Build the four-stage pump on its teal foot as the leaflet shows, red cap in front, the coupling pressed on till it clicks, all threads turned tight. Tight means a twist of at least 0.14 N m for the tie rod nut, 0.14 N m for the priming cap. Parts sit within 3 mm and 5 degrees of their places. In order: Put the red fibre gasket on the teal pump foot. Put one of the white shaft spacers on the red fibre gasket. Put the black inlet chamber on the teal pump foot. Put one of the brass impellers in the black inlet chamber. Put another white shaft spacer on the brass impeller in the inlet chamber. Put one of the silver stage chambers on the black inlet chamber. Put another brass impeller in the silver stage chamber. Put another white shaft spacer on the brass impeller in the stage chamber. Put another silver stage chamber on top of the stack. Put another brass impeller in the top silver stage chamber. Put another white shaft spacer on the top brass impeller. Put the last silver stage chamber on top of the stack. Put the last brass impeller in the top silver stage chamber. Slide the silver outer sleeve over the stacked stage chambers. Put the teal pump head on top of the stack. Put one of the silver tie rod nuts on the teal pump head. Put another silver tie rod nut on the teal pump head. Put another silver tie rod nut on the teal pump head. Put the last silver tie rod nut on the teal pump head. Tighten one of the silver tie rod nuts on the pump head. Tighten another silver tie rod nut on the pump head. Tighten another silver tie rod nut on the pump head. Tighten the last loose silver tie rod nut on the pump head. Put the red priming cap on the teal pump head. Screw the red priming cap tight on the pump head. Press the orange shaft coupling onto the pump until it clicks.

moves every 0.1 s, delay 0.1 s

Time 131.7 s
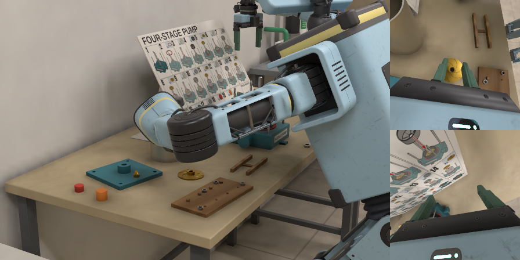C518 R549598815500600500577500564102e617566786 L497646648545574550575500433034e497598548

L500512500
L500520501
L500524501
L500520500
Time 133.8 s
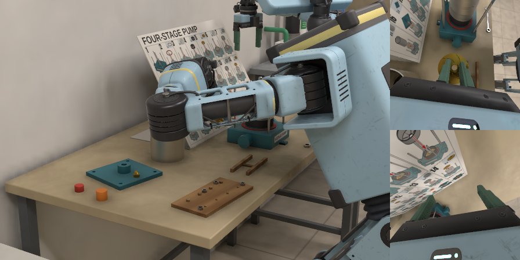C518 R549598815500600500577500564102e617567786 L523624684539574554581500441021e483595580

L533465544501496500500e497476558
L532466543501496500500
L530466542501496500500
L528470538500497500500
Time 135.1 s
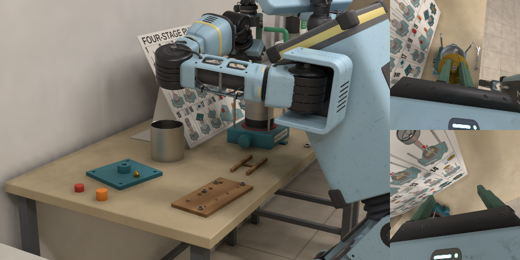C518 R549598815500600500577500564102e617567786 L547598716534574558586500450021e485576623

L513503522
L516505527e514495529
L514507523
L508508514500500500500
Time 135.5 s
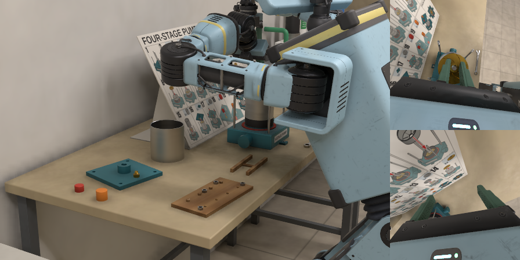C518 R549598815500600500577500564102e617567786 L552600725534574558586500449021e489576632

L503512505
L501516501
L500525500
L500533499
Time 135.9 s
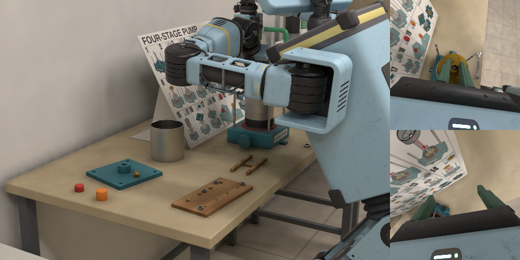C518 R549598815500600500577500564102e617567786 L554604729534574557586500449021e491578636

L500533499
L500527499
L500518499
L500511500
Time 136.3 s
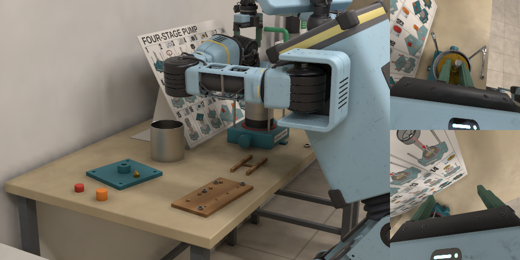C518 R549598815500600500577500564102e617567786 L554619729534574558586500450021e490586635

L500505500
hold
hold
L500501500500500500510
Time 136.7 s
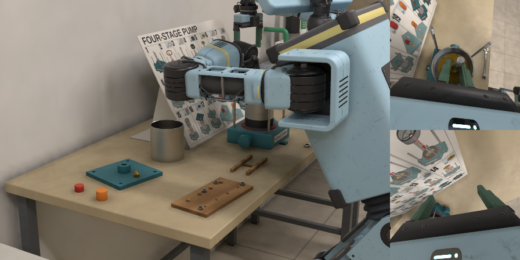C518 R549598815500600500577500564102e617567786 L554622729534574558586500450021e490588635

L500501500500500500509
hold
hold
L499496497
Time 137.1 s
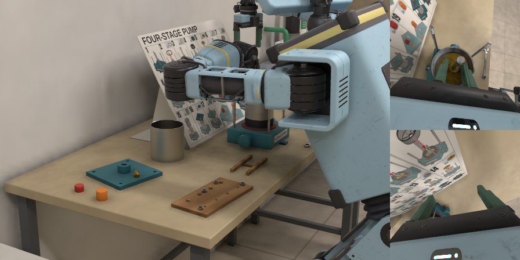C518 R549598815500600500577500564102e617567786 L554622729534574558586500450030e490588635

L496490493
L491480485
L486469476e489480476
L477467472499500500540
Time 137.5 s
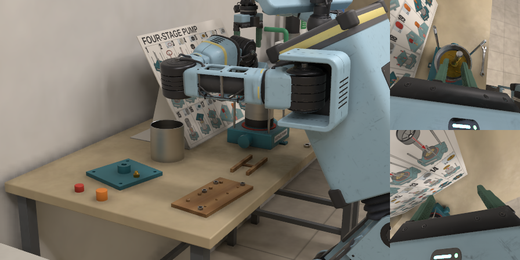C518 R549598815500600500577500564102e617567786 L552617725534574558586500450030e488586632

L468475471498500501540
L458489472498500501540
L448504475497500501540
L442514477496501502540
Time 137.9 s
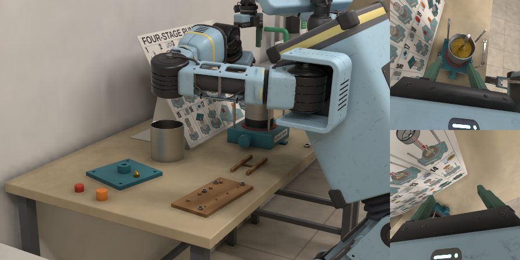C518 R549598815500600500577500564102e617567786 L536607711533576556587500450068e483581616

L440517477496501502536
L441516476496500502500
L440516476496500503500e499505471
L440516477496500503500
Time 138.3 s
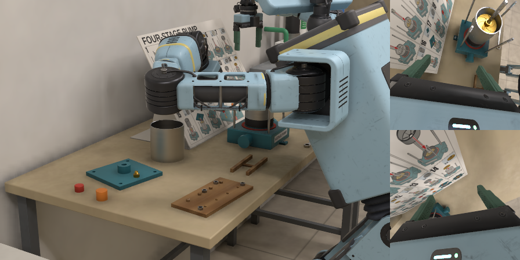C518 R549598815500600500577500564102e617567786 L509614701531580552586500449110e481586599

L440516477496499502500
L445517478496499502500
L453517481496500502500
L467517487
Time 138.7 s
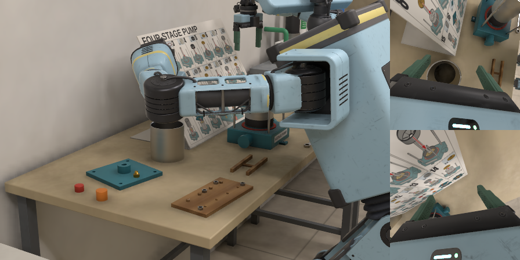C518 R549598815500600500577500564102e617566786 L484621691528584547586499450110e481589590

L484518494499500501500
L495514498
L499506500
hold
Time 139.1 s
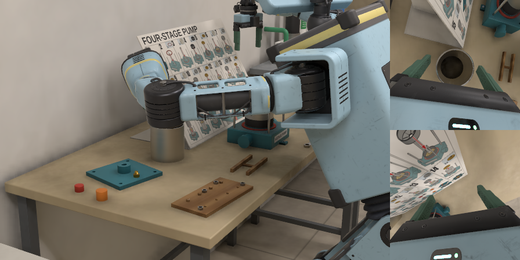C518 R549598815500600500577500564102e617566786 L477627688527585546586500449110e481592589

L501501500
hold
hold
hold
L503505499
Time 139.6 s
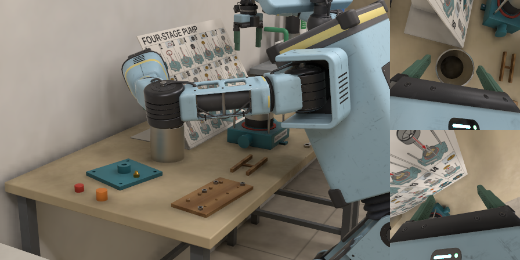C518 R549598815500600500577500564102e617566786 L477628688527585546586500450110e481592589

L506511498
L504518498
L501522499
L500520499
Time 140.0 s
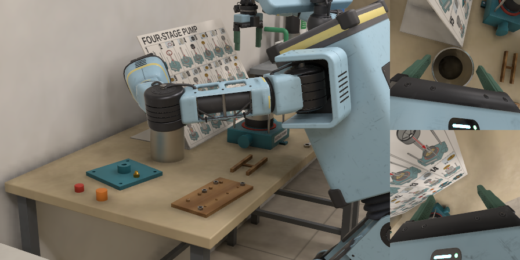C518 R549598815500600500577500564102e617566786 L479632688527585546586500450110e481594587

L500513500500500501460
L500506500500500501460
L501502500500500500460
L501502500500500500490
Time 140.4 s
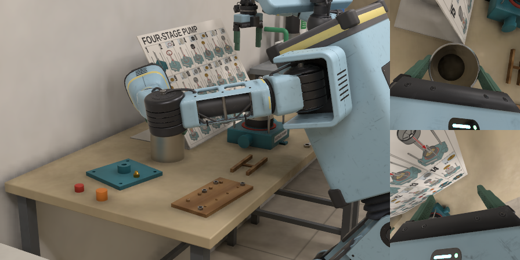C518 R549598815500600500577500564102e617566786 L479638688527585546586500450104e482597587

L501501500500500500490
L501495500500500500490e499494500
L500485500
L500465501
L501447502
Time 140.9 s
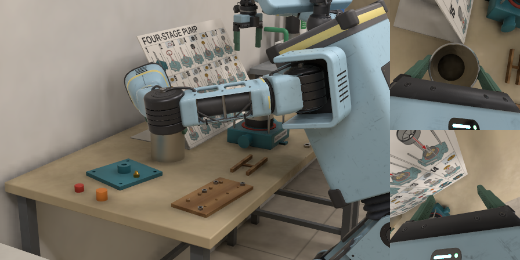C518 R549598815500600500577500564102e617567786 L479637687527585545586500450104e482595587

L506438503
L513438507
L527448516e499473517
L541460524e500476523
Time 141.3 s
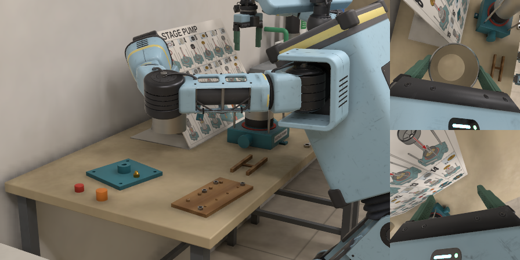C518 R549598815500600500577500564102e617566786 L482612689527585545586500450104e481585590

L548467527e501480527
L550469527e503481529
L550472527e506478534
L549470528e508475535
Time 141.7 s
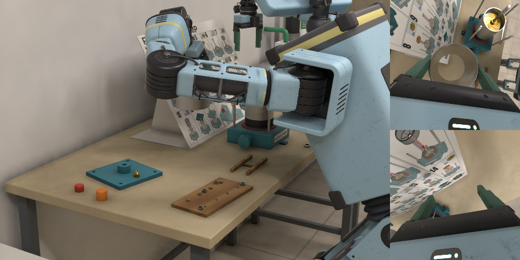C518 R549598815500600500577500564102e617567786 L502598700526585545586500450104e481576602

L550473527e511477536
L550472527e514476536
L550470527e518474537
L549471527e522474538
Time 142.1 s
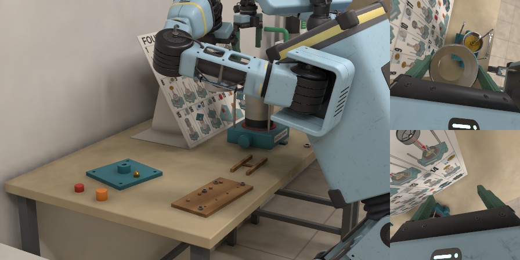C518 R549598815500600500577500564102e617567786 L524586713527585545586500450104e486565618

L548472526e525476537
L546475525e527477534
L540488522
L532501517
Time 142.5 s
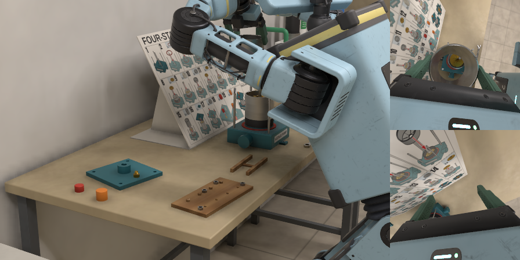C518 R549598815500600500577500564102e617567786 L545575725527585545586500450104e497554635

L518511509
L505514502
L499509499
hold
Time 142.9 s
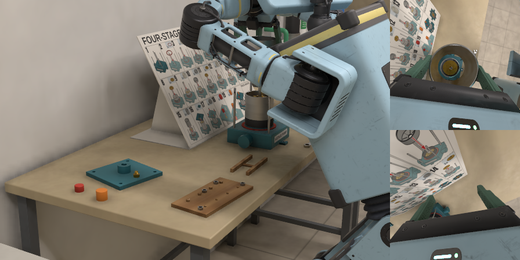C518 R549598815500600500577500564102e617567786 L555579730527585545586500450104e501554641

L499497499
hold
hold
hold
L499503497501500500500
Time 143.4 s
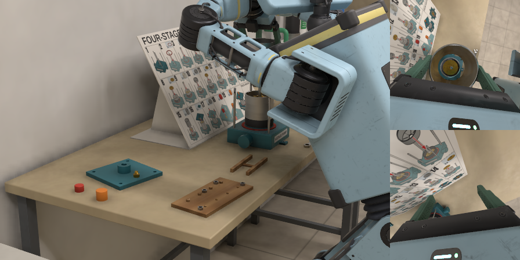C518 R549598815500600500577500564102e617567786 L554580730527585545586500449104e501554641

L499510495502500499500
L499521496
L500528498
L501527499
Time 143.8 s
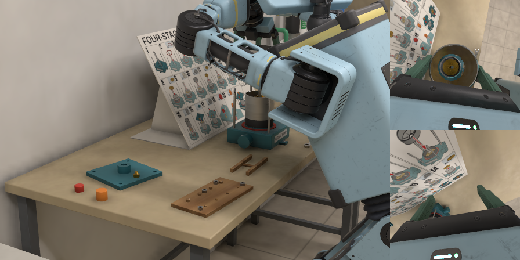C518 R549598815500600500577500564102e617567786 L554588729527584547586500450104e498558640

L500522499
L500515499
L500509499
L500505499
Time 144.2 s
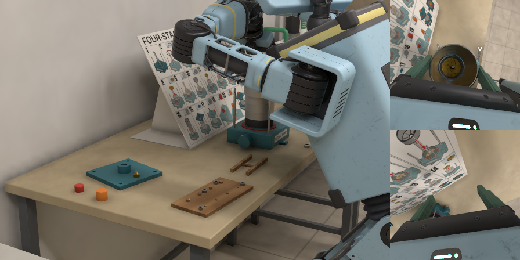C518 R549598815500600500577500564102e617567786 L554597729527584547586500450104e496563640

L500504499
hold
hold
hold
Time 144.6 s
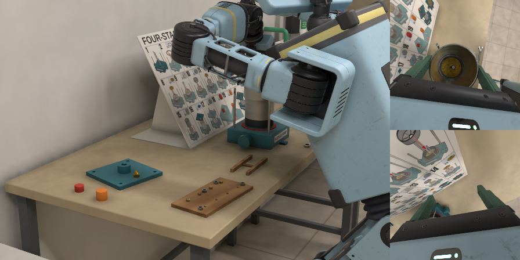C518 R549598815500600500577500564102e617567786 L554600729527584547586500450104e496564640

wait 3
L501497498
hold
L500497499
hold
L500499499
